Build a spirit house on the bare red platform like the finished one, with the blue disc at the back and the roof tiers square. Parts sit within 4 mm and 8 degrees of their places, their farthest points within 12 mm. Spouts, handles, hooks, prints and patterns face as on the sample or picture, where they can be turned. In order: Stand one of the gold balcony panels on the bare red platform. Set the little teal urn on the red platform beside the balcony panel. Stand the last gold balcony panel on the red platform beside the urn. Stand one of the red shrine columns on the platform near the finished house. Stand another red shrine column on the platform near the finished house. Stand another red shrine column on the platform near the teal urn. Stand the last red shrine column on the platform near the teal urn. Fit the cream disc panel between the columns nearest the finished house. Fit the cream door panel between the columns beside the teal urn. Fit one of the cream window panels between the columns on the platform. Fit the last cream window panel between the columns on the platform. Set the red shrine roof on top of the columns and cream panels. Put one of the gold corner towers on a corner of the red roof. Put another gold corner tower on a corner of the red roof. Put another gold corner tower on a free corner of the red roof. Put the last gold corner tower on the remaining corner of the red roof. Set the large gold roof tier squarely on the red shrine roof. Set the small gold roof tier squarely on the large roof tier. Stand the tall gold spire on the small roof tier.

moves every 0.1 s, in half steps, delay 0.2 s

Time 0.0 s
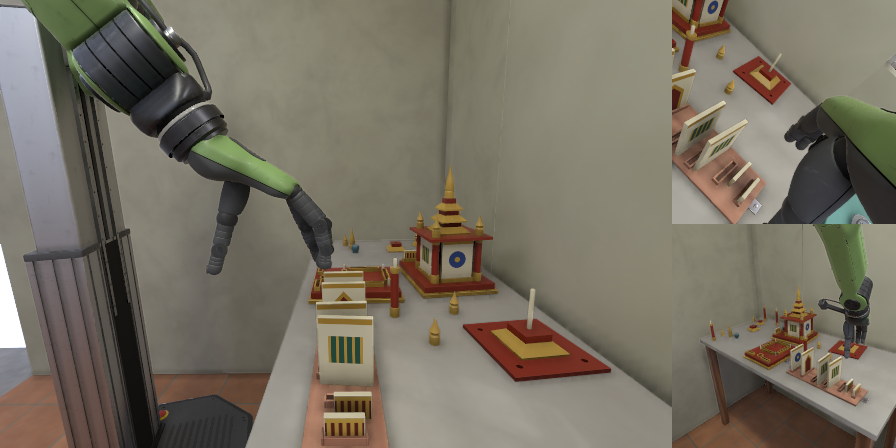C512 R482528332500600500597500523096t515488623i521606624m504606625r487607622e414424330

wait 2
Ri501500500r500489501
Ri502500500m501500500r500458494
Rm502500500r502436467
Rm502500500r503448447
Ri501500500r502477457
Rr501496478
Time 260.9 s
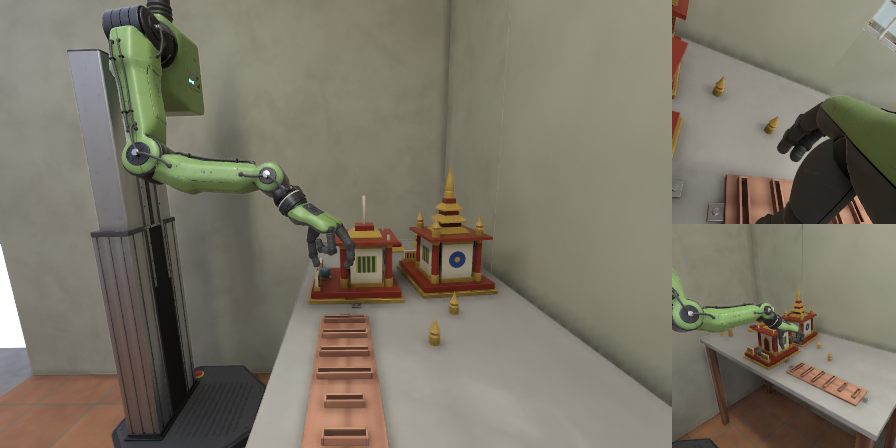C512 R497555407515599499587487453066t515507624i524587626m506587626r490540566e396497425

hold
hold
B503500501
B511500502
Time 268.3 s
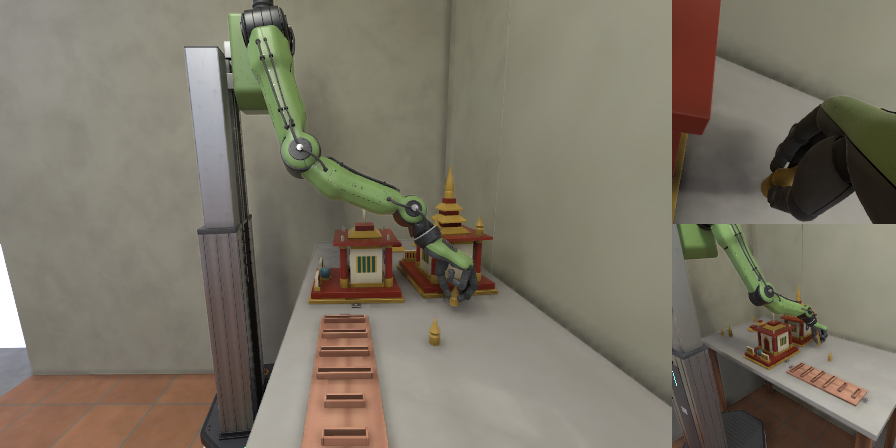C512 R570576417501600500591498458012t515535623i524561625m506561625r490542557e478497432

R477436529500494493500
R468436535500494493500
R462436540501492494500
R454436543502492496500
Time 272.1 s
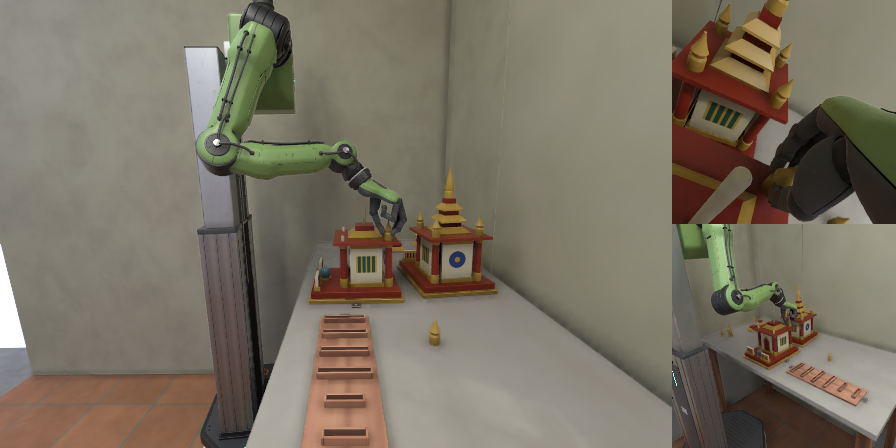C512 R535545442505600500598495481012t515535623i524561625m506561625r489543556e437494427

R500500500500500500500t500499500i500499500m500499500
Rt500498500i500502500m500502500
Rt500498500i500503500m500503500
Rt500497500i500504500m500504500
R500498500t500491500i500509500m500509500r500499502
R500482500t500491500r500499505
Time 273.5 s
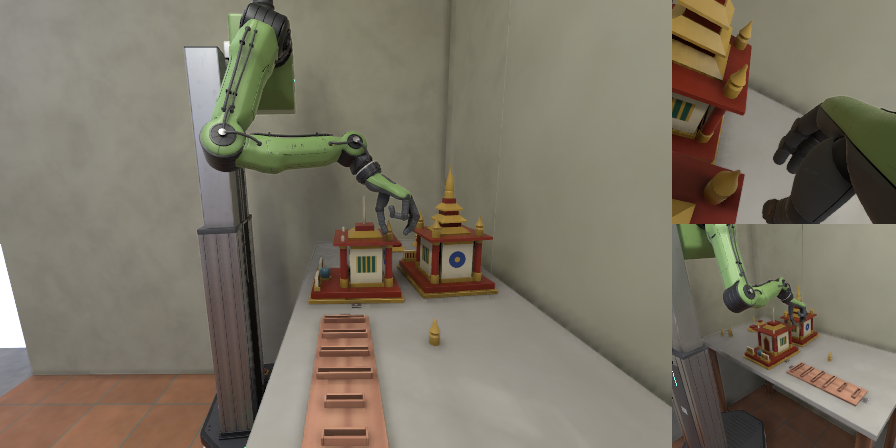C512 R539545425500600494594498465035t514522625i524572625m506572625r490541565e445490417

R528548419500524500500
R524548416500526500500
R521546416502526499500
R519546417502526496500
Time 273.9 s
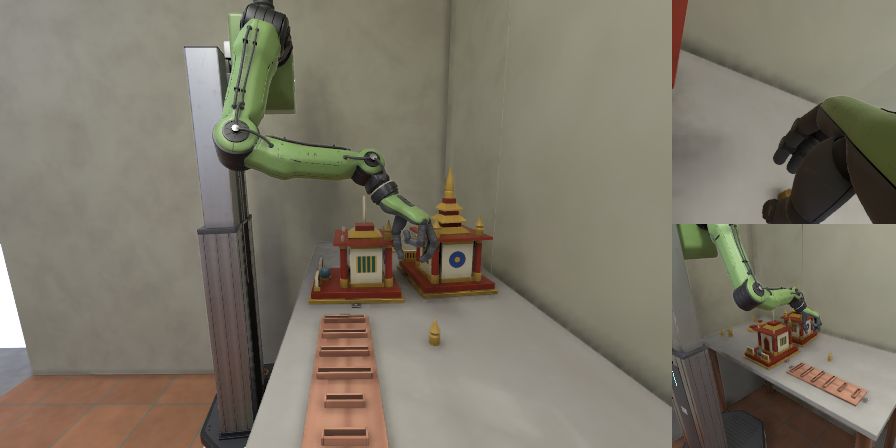C512 R545556408498600494585499448035t514522625i524572625m506572625r490540566e453490414

R514546421502526496500
R509542430502522496500
R506538444502518496500
R502530462503512498500
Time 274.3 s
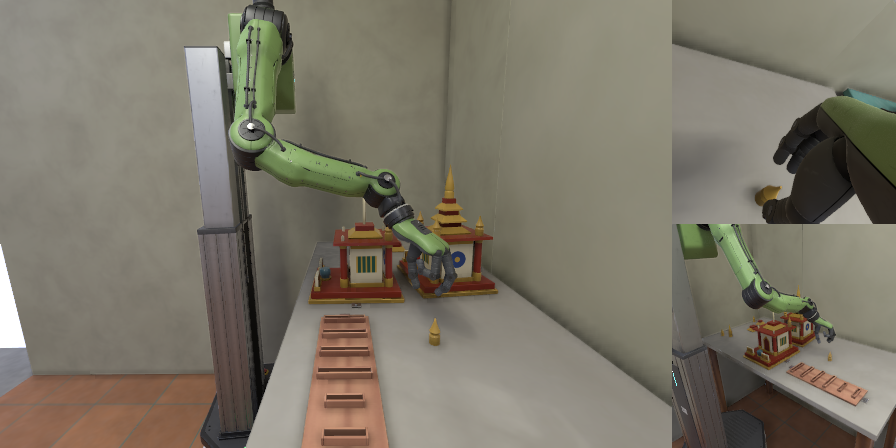C512 R548567392499600497574498433035t514522625i524572625m506572625r490540566e461490414

R501522477
R500512490
R500502497500500500500
hold
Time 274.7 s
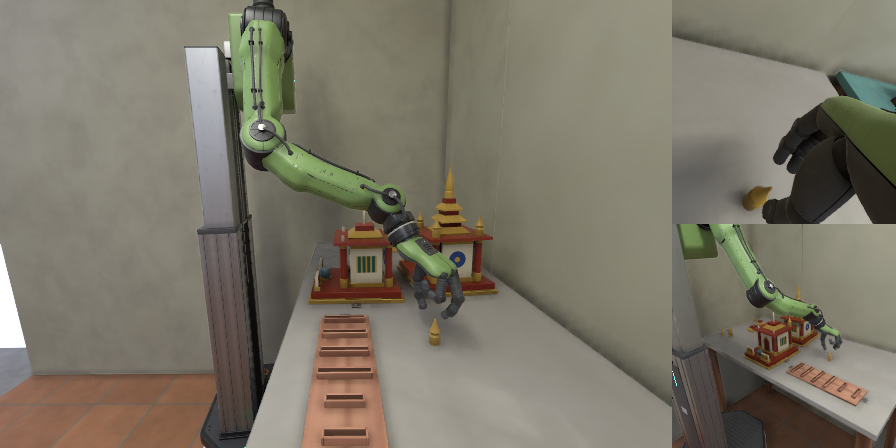C512 R549572386501600498570499429035t514522625i524572625m506572625r490540566e465491415

hold
R497512500500498500500
R497528500500496500500
R500536500503496500500
R503534500501496502500
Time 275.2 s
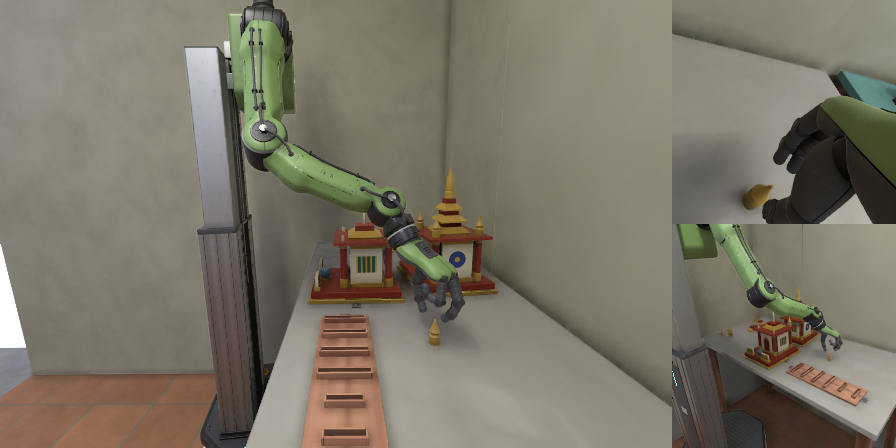C512 R548575386500600499571499430035t514522625i524572625m506572625r490540566e466491416

R500530500501496502500
R500524500
R499520498500498500500
R500516500
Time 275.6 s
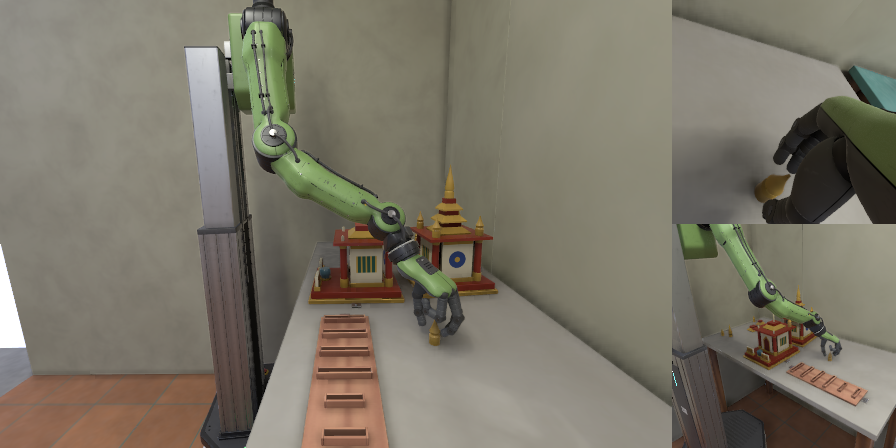C512 R548582386500600500573500432035t514522625i524572625m506572625r490540566e471493419

R500510500500498500500
R500502500
hold
hold
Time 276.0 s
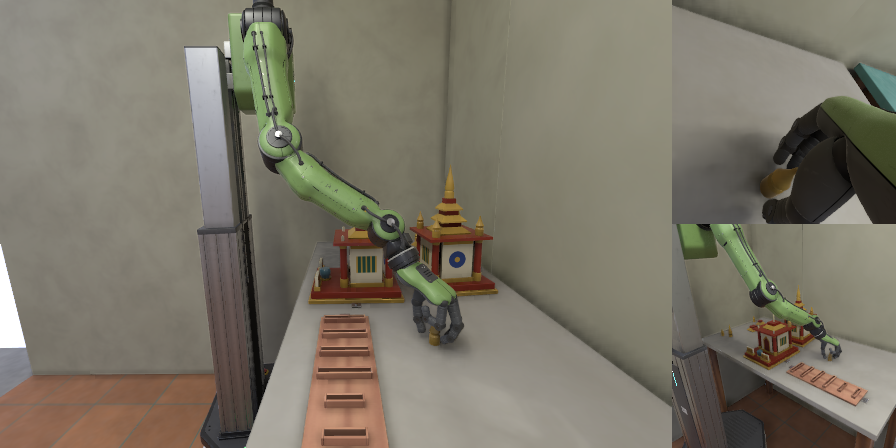C512 R548584386500600500574500433035t514522625i524572625m506572625r490540566e473493420

Rt501505500i500497501m500497501
Rt501513500i500490501m500489501
Ri500489500m500489500
Rt500503499i500496499m500497499
Rt500506498i499496498m500497498r500500499
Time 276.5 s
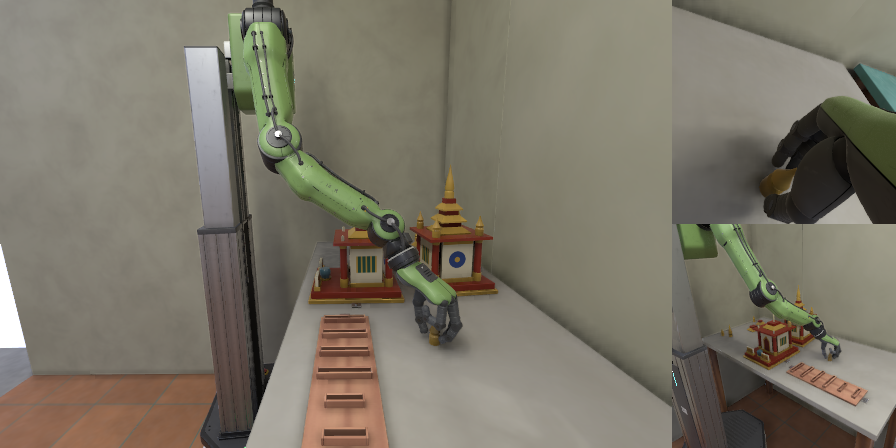C512 R548584386500600500574500433017t515532625i524564626m506563626r490540566e473493420

Rt501511497i499495499m500495498r500500497
Rt501515496i499492499m500493498
Rt501511497i499493499r500500497
Ri499493498r500500497
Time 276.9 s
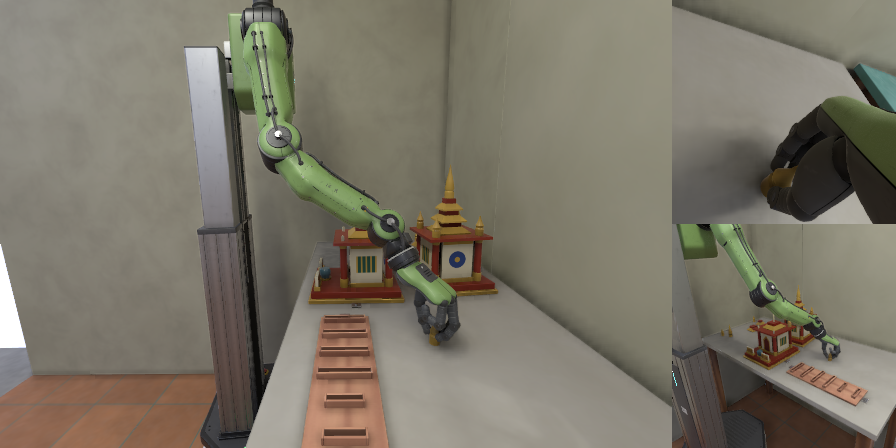C512 R548584386500600500574500433012t515535624i524562625m506561625r490540563e473493420

hold
Rr500500497
R500498500t501511496r500501497
R500488500500502500500t501512496
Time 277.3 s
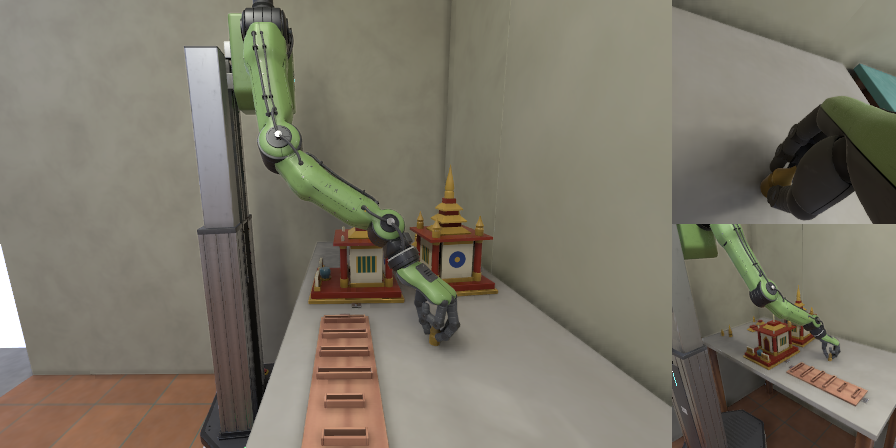C512 R548584386500600500574500433012t515535624i524561625m506561625r490540560e473493420

R498476504r500501498
R489468523500502503500m500494498r500501498
R480466541500498507500
R468466552500492507500
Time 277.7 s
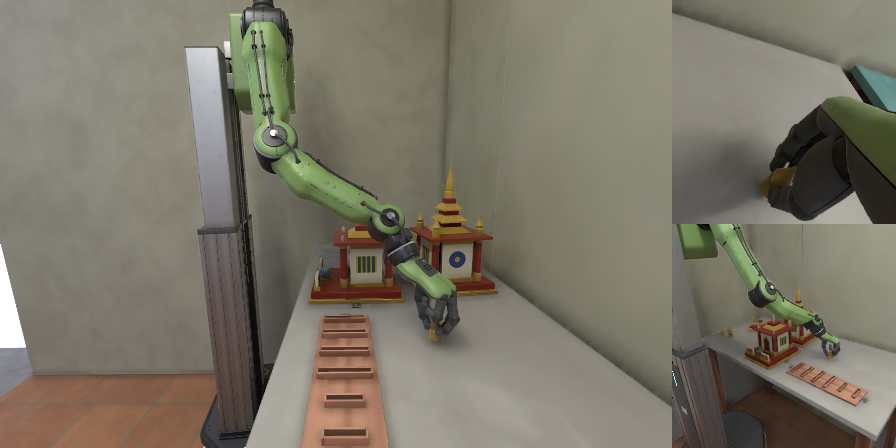C512 R548580388499600500573501432011t515535624i524561625m506561625r490542557e468493418

R460464554497486507500t502512496r500501499
R454456553496480505500
R451450552497476502500
R448446552496472501500
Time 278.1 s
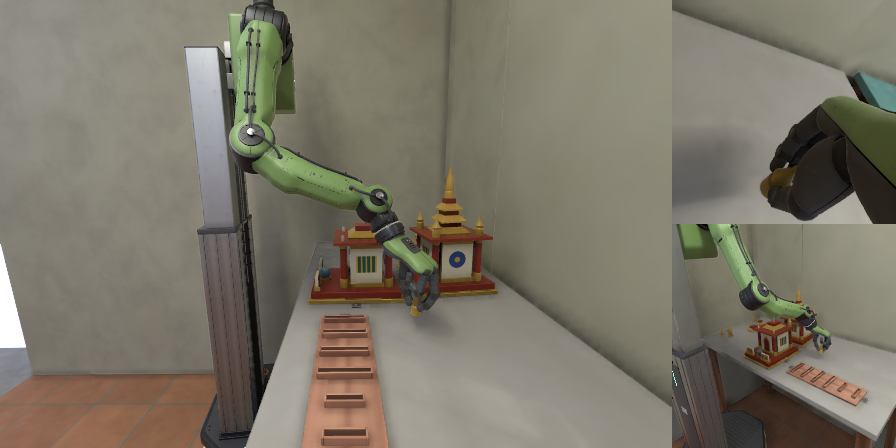C512 R539571399494600498579503439011t515535624i524561625m506561625r490543556e454491415

R448440555496468498500
R448438562498466497500
R449436566499466498500
R447436570500466497500
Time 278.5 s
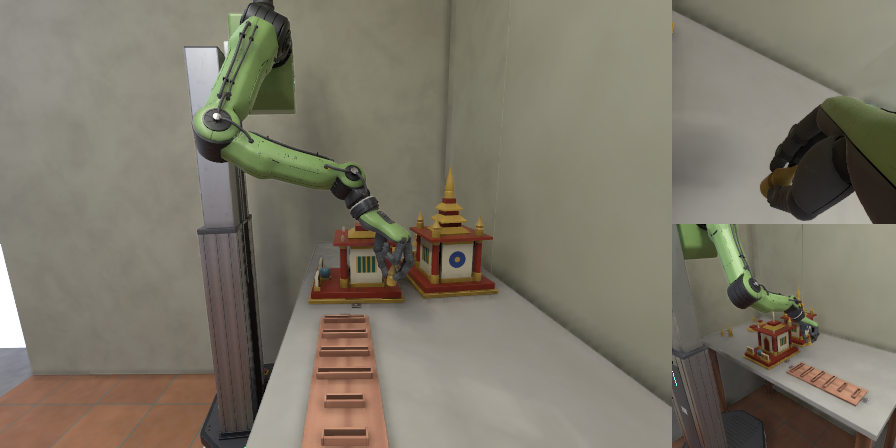C512 R528557410496600493591501459011t515535624i524561625m506561625r490543556e439483408

R446440573505464497500
R446442573505466497500
R448444575508468497500
R446450576509470499500
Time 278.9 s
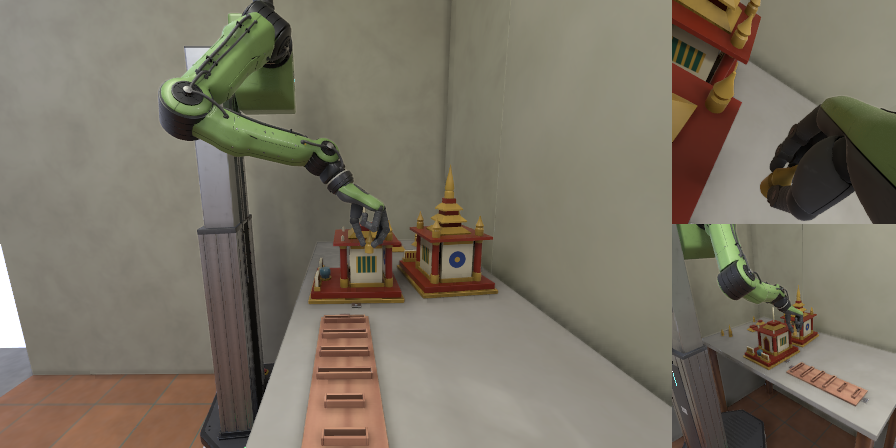C512 R517543425500600494599499485011t515535624i524561625m506561625r490543556e429472401

R447456570510474497500
R458472555510482497500
R471494538506490498500
R484514519503498498500
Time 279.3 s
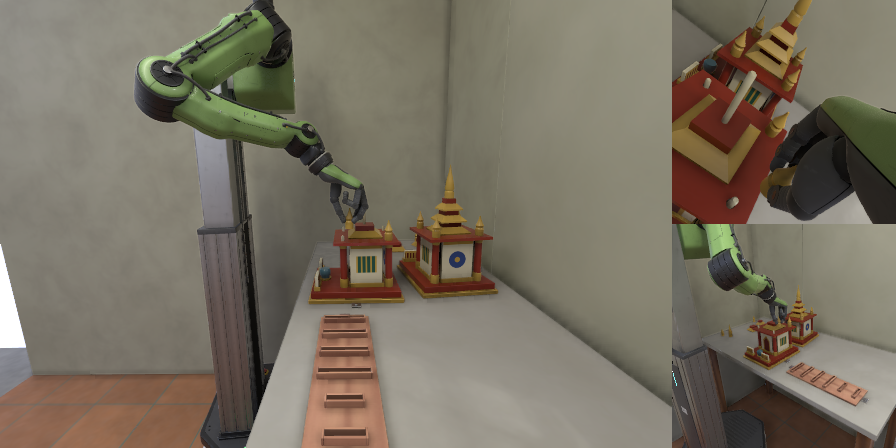C512 R507534440503600501600497504011t515535624i524561625m506561625r490543556e421465400

R494522505502502499500
R500516500
R500506500501502502500
hold
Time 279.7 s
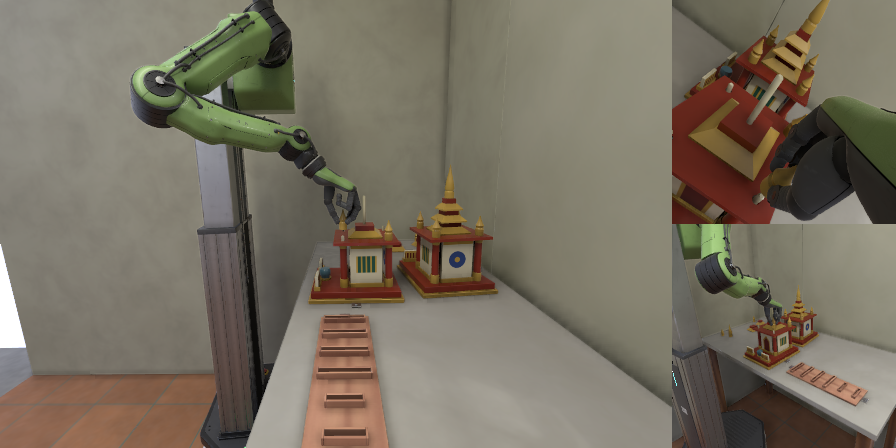C512 R505538443504600503600496504011t515535624i524561625m506561625r490543556e417469406

Ri499493497
R500500500500500500500
hold
R500502500
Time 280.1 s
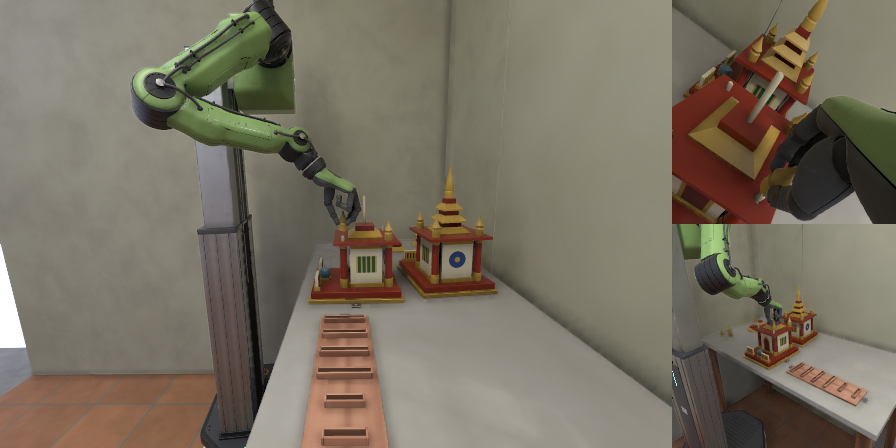C512 R505538443503600503600496504011t515535624i524561625m506561625r490543556e417469406

R500508500499498498500
R500510500499496498500
R498510501497496500500
R498512501
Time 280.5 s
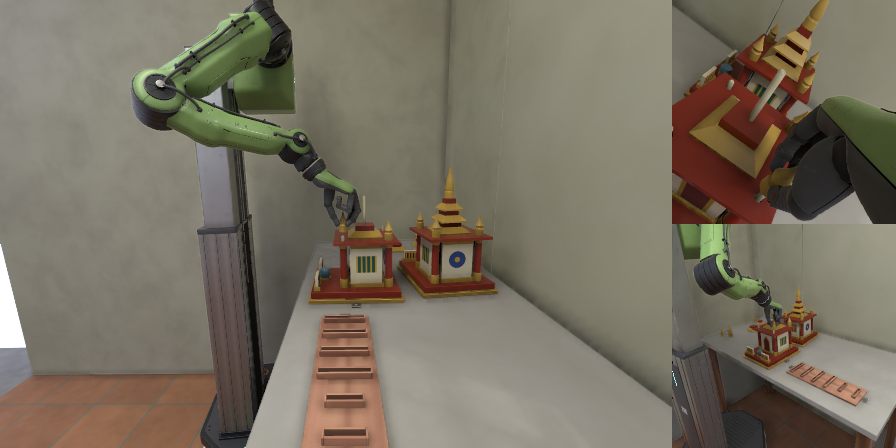C512 R505539443504600502600496505011t515535624i524561625m506561625r490543556e416469407

R500512500
R500510500500500500500
R500510500
R500508500
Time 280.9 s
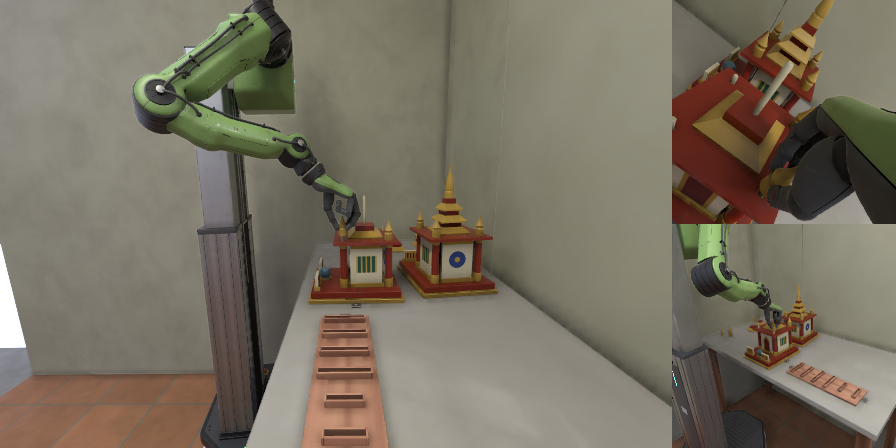C512 R505542443504600501600496506011t515535624i524561625m506561625r490543556e415471410

R500504500500500500500
hold
hold
R500506500
R499512498500502500500
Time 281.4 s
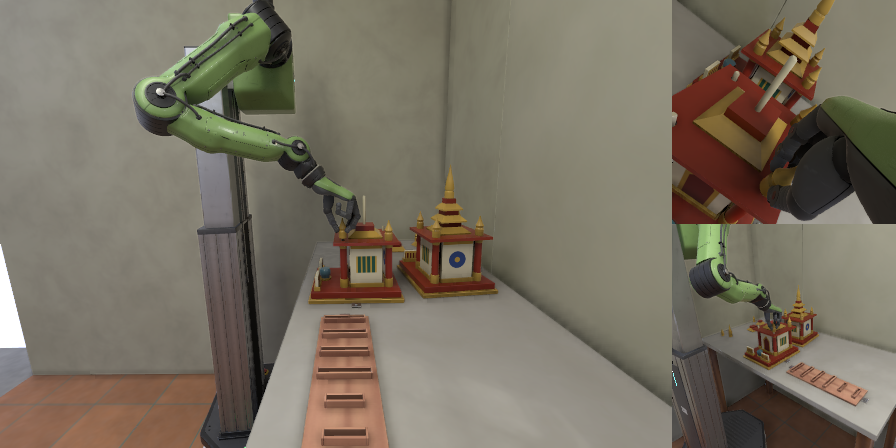C512 R505543443505600501600495506011t515535624i524561625m506560625r490543556e415471411

R499514498
R500514500
R500510500
hold
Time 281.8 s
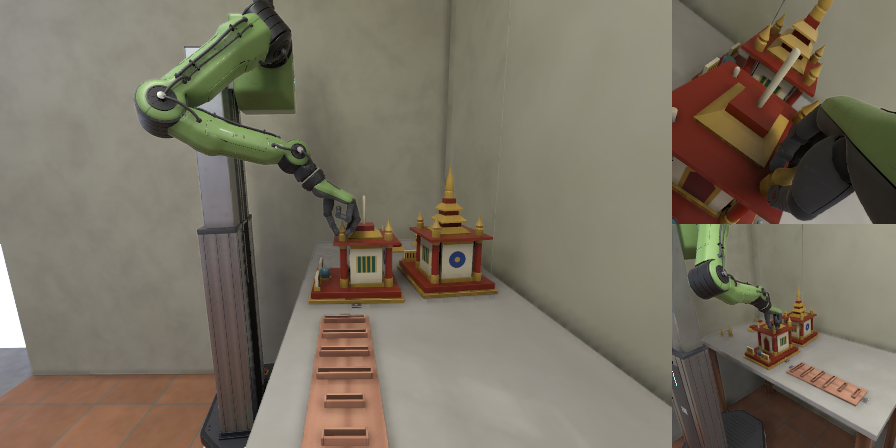C512 R505545443505600501600495505011t516535624i524561625m506560625r490543556e414473413

hold
R500504500t501508498i499495499m500495498
R500502500500500500500t500503499i500498499m500499499
R501502502t500499500i500501500m500501500
R500502500t500498500i500502500m500503500
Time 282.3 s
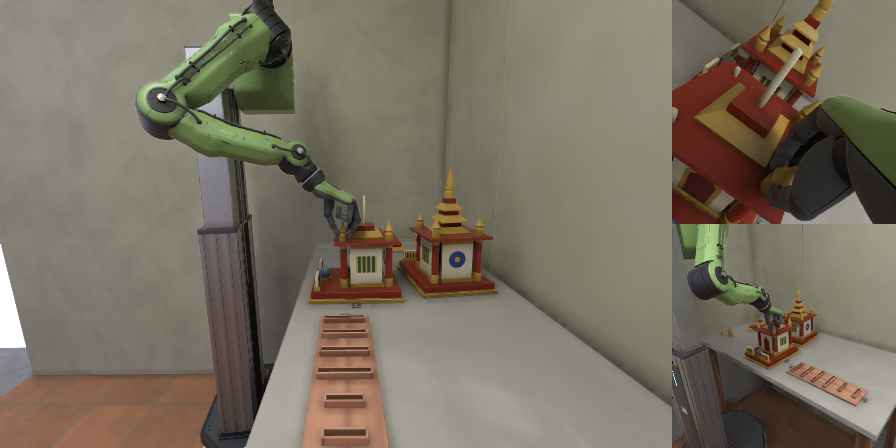C512 R505545443505600501600495505012t515534624i524561625m506560625r490543556e414473413

Rt500497500i500504500m500504500
R500498500t500496500i500505500m500505500
R500482500500498500500t500490500i500509500m500508500r500498504
R503460500500494500500i500506501m500507501r500499505
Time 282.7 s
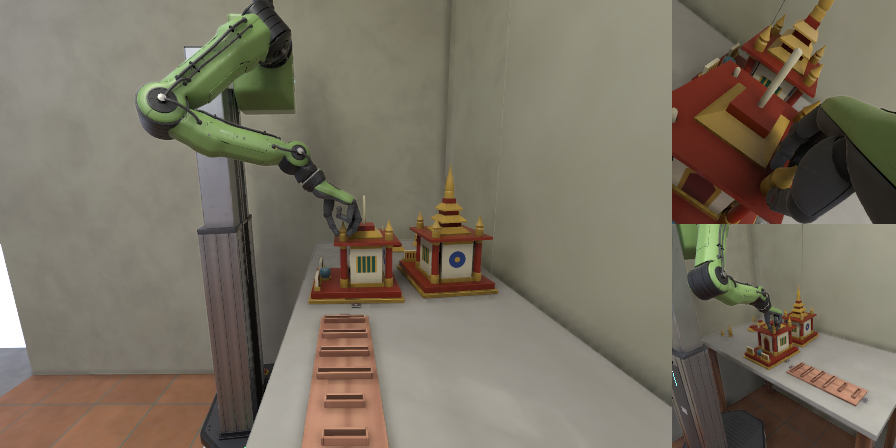C512 R505545443505600501600495505019t515531624i524565625m506564624r490543556e414473413

R516440498497492500500r500499505
R535430497490494497500r500499506
R564444493485502493500t500499501r500499505
R590466495481510491500r500499504
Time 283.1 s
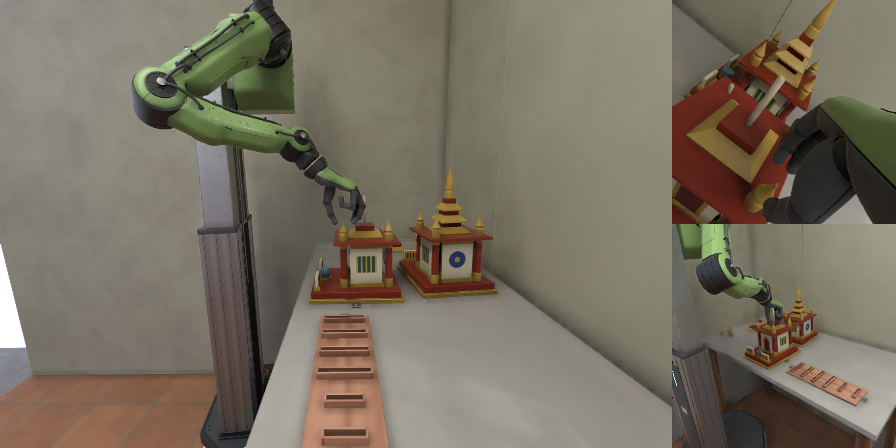C512 R509533442506600498599494510034t515523624i524571626m506571625r490541562e420468403

R599480508484512494500i499500500
R597488522490512497500
R586490534497508500500
R570492539501502502500
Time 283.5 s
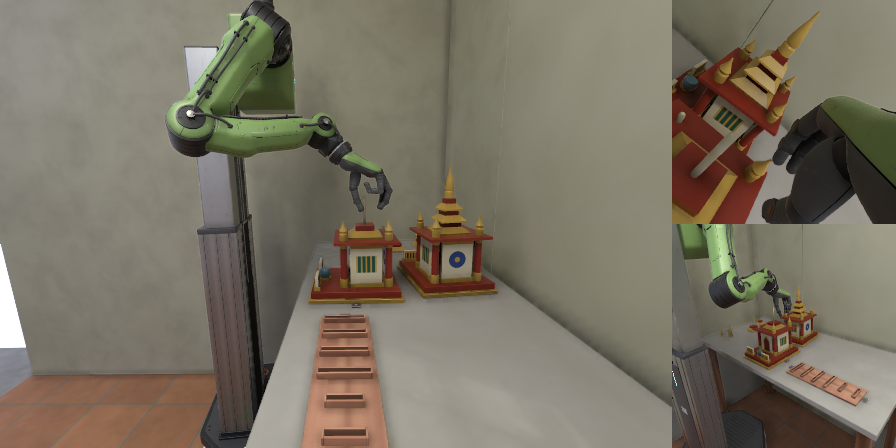C512 R529528443510599487600491502034t515522625i524571626m506571625r490540566e432488419

R548494532
R529494523501498502500
R512496513
R503498505
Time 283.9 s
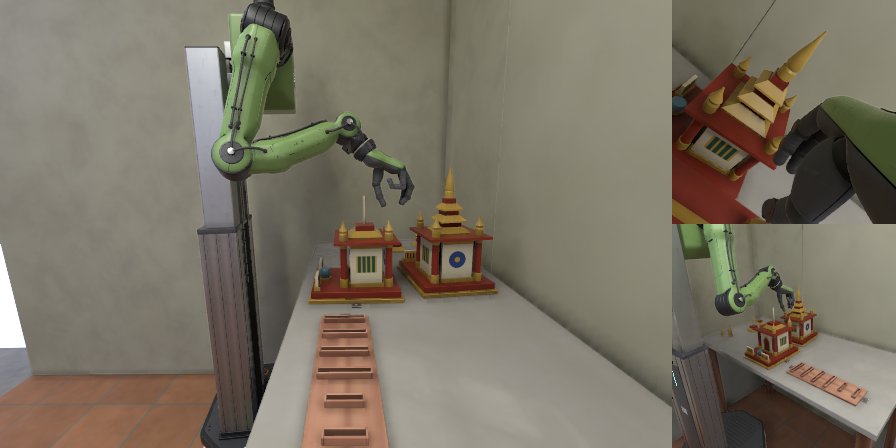C512 R540526450508599488600492502034t515522625i523571626m506571625r490540566e444498434

hold
hold
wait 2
R498500501
hold
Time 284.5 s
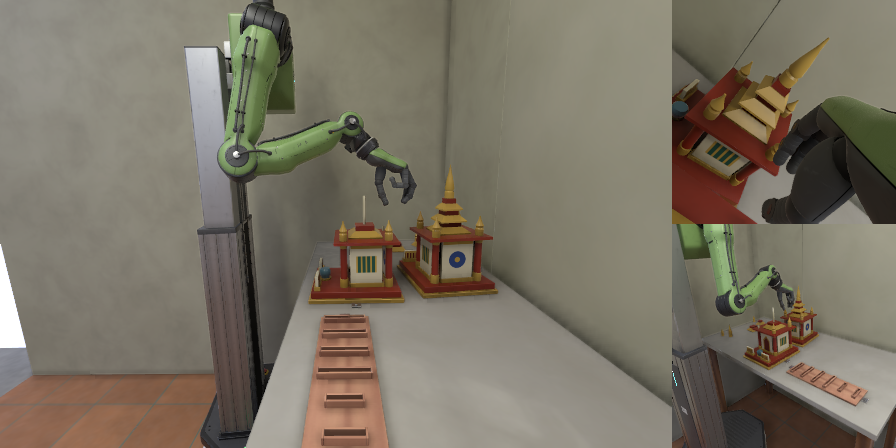C512 R541526451508599488600492502034t515522625i523571626m506571625r490540566e445499435

R498500501
hold
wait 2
B499500505
B497500515
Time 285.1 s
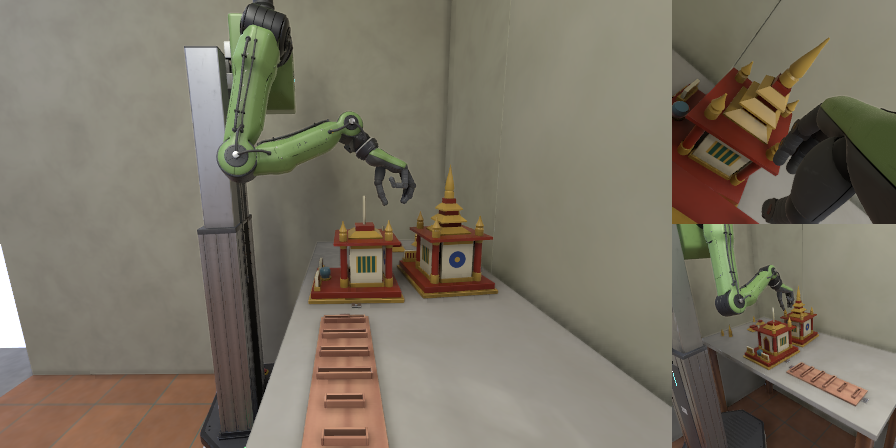C512 R541526451508599488600492502034t515522625i523571626m506571625r490540566e444499435

B495500526
R500500503500500500500 B493500536
B491500545
B489500554
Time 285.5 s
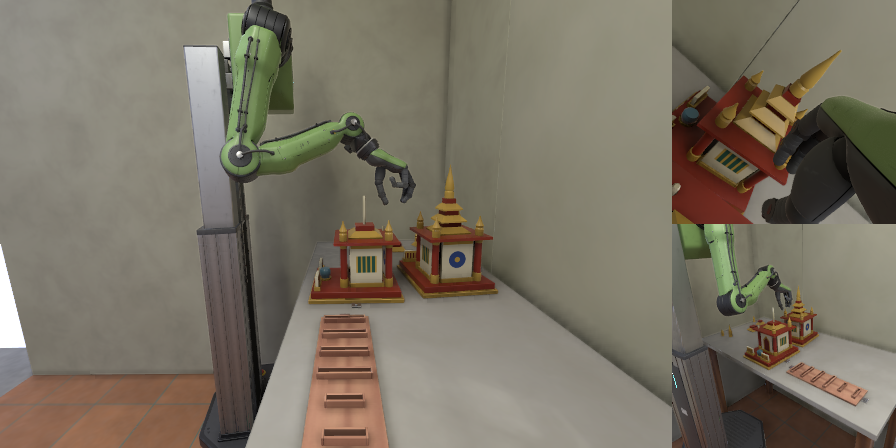C512 R542526460509599489599492511034t515522625i523571626m506571625r490540566e447499436

B488499561
R500500500 B487499567
R501500502 B486499571
B485499575
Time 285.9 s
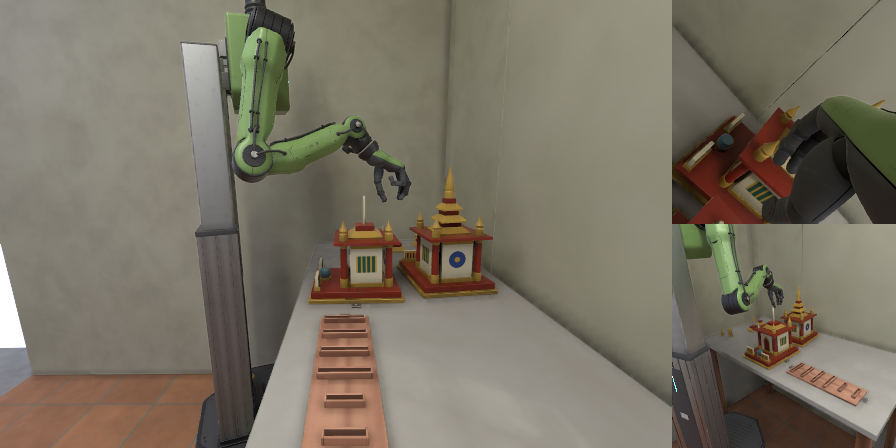C512 R543526477511599491596492527034t515522625i523571626m506571625r490540566e453499438

B484499578
B484499578
B485499578
B486499575
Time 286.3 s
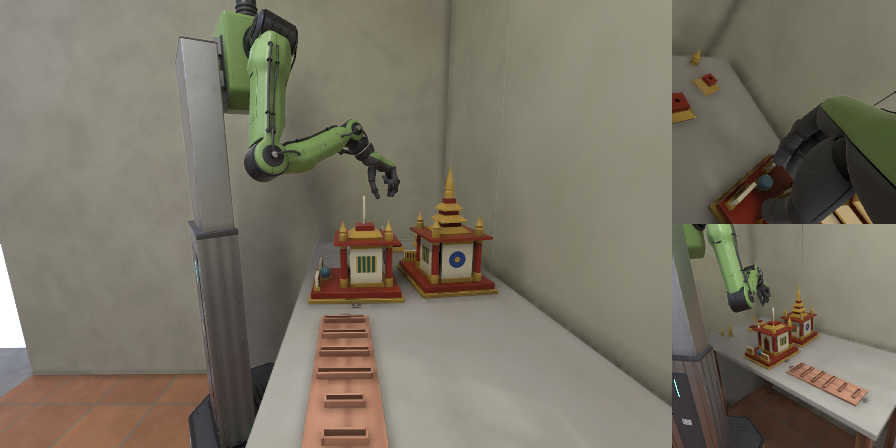C512 R539526501513599493587492549034t515522625i523571626m506571625r490540566e461499442

B486499572
B486499568
B488499562
B489499554
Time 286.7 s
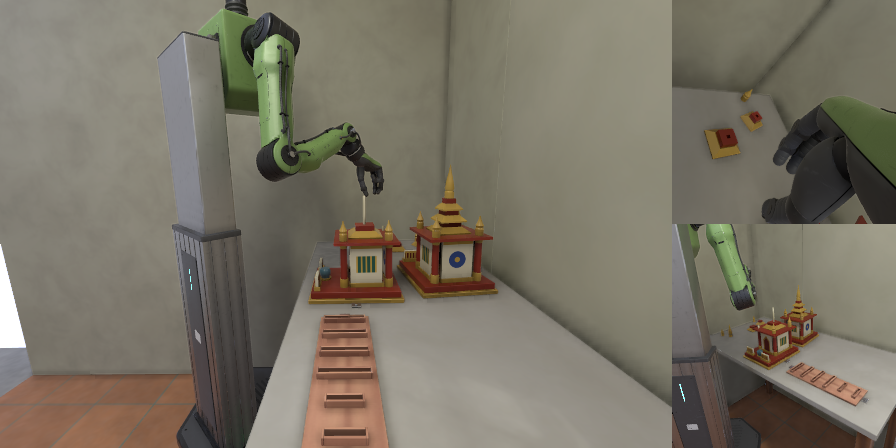C512 R530526522514599496574492567034t515522625i523571626m506571625r490540566e467499447

B491499545
B493499536
B495500527
R500500500 B497500517
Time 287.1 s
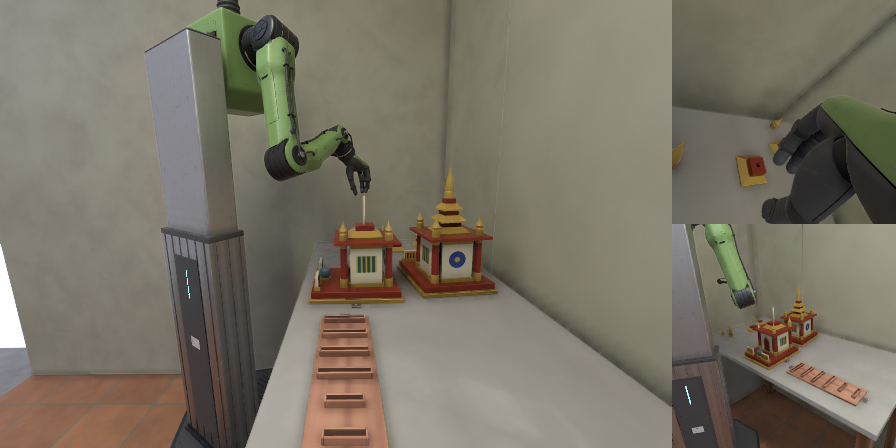C512 R522526534514599498563492577034t515522625i523571626m506571625r490540566e471499451

R500500497
hold
hold
hold
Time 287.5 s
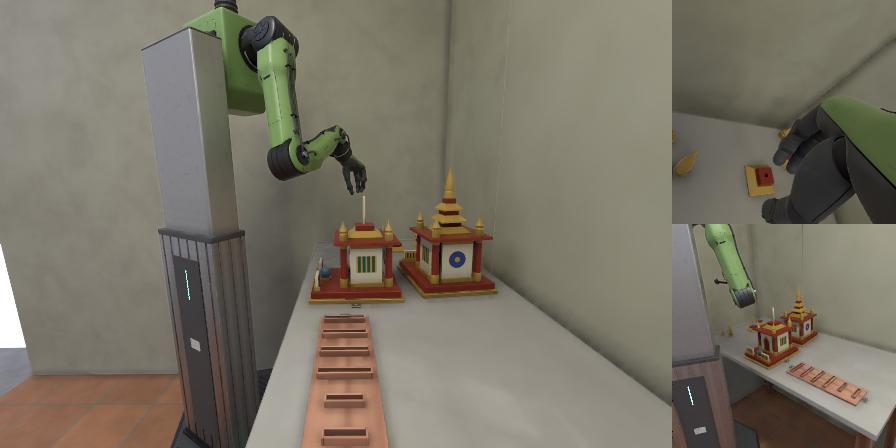C512 R521526536514599499561492579034t515522625i523571626m506571625r490540566e472499451

hold
R499510513498498501500i500501500
R499524530498498504500
R498536548499496506500
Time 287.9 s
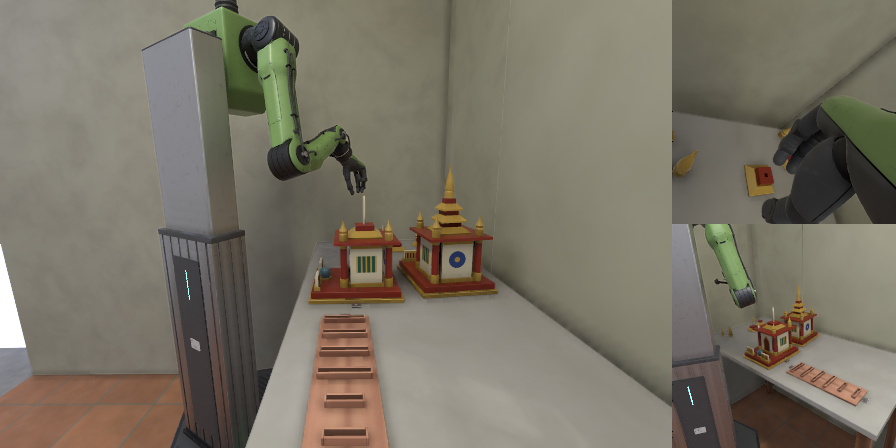C512 R521527537514599498561493579034t515522625i523571626m506571625r490540566e471499453

R494546561500494507500
R489552570499492508500
R486554574500490507500
R482554574500490507500
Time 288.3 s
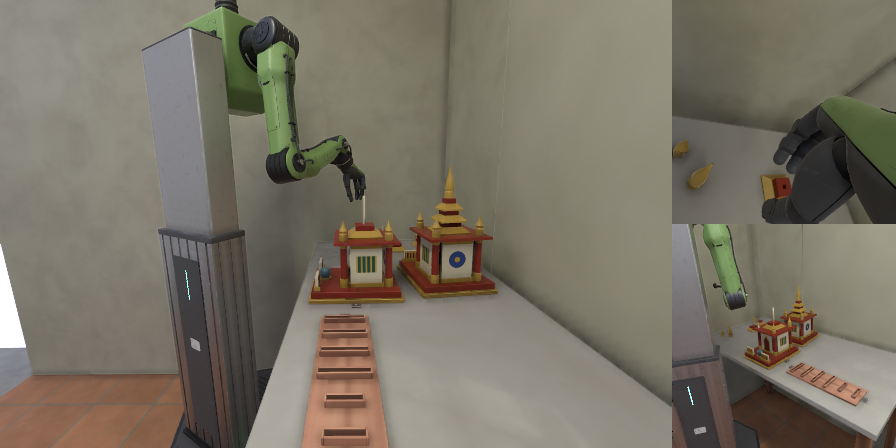C512 R519537549508600498558497582035t515522625i523572626m506571625r490540566e467503467

R481556573500490507500
R479560570502490506500
R478564565503492505500
R478568558503492505500
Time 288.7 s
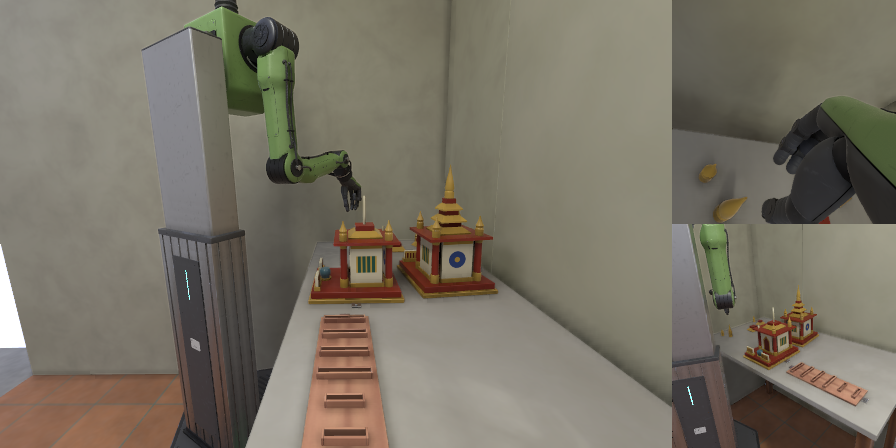C512 R515550565503600499551500586035t515522625i523572626m506571625r490540566e464504482

R481568548502494503500
R486564532501496502500
R491556519501498502500
R494544509
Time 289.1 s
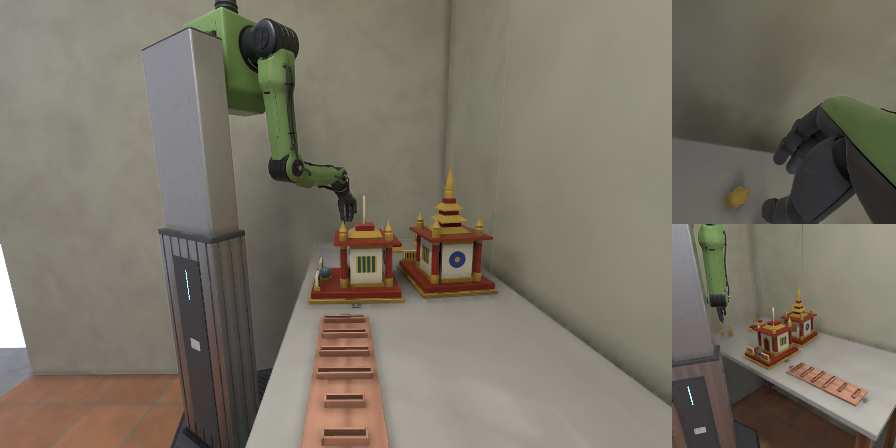C512 R511566576500600500547500588035t515522625i523572626m506571625r490540566e464503492

R498530504
R498516501
hold
hold
